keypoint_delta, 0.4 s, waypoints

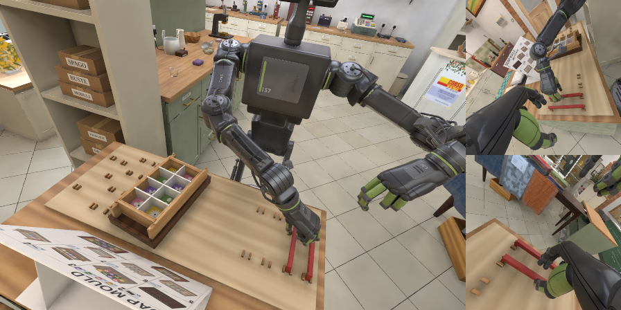R 246 570 349, 0 100 0, 94 0 -34, 26, tips 15 26 125, 24 67 126, 6 68 125, -10 40 66, -21 39 59. L 392 395 340, 0 100 0, 99 0 17, 60, tips 15 -9 125, 24 -84 125, 6 -84 126, -10 -40 66, -21 -39 59. Base. Camera 647, 6 64 77, 99 -10 0

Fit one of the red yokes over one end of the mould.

R499525501t500500500i500500500m500500500r500500500l499500499 L500500500504500501496500499t500500500i500500500m500500500r500500500l500500500 B500500501
